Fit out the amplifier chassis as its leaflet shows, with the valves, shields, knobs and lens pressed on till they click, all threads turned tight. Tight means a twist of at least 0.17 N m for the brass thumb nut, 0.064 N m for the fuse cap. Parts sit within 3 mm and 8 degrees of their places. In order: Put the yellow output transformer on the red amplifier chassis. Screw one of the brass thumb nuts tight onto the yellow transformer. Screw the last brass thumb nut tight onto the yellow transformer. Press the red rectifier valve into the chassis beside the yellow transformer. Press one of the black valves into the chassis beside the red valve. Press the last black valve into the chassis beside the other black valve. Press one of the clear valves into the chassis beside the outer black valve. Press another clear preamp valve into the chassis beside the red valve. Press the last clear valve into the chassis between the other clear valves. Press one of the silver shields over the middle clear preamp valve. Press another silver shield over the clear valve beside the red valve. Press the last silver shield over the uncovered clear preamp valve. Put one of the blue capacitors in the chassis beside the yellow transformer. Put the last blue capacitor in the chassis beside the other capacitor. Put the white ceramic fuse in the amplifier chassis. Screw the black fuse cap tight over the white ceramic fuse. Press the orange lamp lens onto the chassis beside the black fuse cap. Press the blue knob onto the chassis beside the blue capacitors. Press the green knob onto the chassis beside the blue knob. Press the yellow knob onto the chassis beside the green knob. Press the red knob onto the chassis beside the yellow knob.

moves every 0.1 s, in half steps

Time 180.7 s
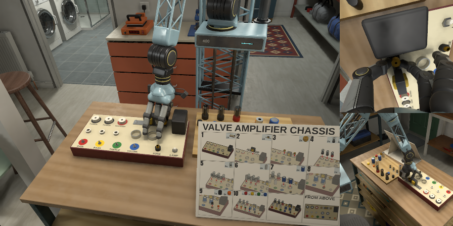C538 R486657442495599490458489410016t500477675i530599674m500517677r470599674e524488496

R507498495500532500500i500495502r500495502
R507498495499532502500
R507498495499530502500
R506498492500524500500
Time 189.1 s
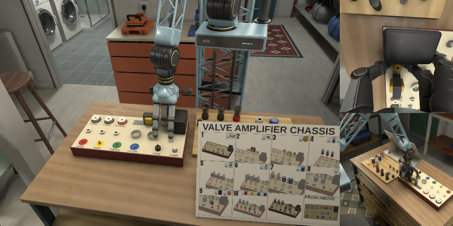C538 R490656443499600494484494401024t500475674i530595676m500523679r470595677e523487497

R485504509t500501500
R473504504t500502500m500491497
R466504511t500503500m500490497
R465504518t500502500m500488496
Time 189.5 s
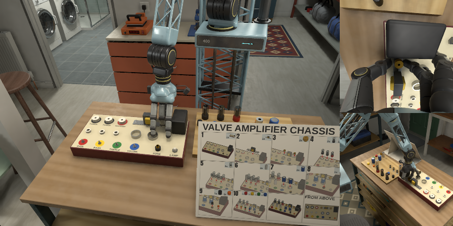C538 R487656444499600494485494401027t500477674i530595676m500527679r470595677e520488498

R471504520m500485495
R479504488m500483494
R486502448m500483494
R501502447
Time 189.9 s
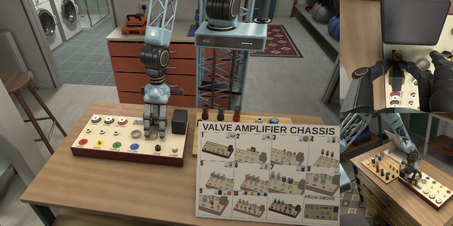C538 R481656441499600494484494401012t500477674i530595676m500512674r470595677e518490497

R517504478t500499501i500508496m500505502r500509496
R533502493i500510495m500510504r500510495
R546504488m500510504
R550504479t500504499
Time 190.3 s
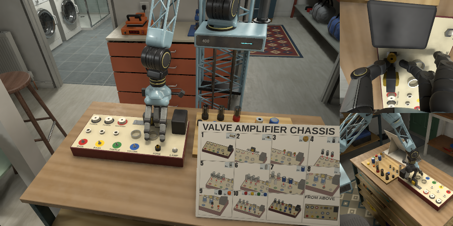C538 R483656439498600495484494401025t500470676i530603672m500519677r470603672e520490495

R554504474t500508498
R541504500t500513497
R518502542t500516496m500501500
R492502555t500512496
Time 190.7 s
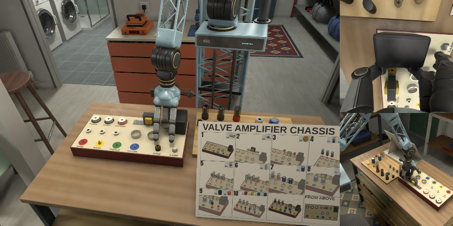C538 R491656441499600495484494401021t500476675i530605672m500521678r470604672e524488495

R482502526t500501500i500508495m500503500r500508495
R473504504t500496501i500511493r500511493
R464504507t500494502
R463502517
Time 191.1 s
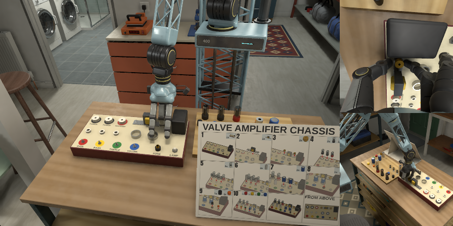C538 R486656444499600494484494401029t500477675i530614666m500529679r470614666e520488498

R475504518m500493498
R491502495m500492498
R502502468m500493498
R516502467496494502500
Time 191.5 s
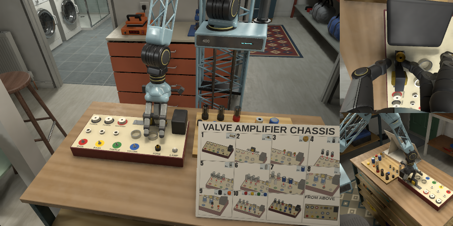C538 R483656444499600494484494402024t500475675i530615665m500522677r470615665e518489498

R525502482490488503500i500504497m500501500r500504497
R521500496489490501500t500499500i500506495m500503501r500506495
Ri500506495r500506495
hold
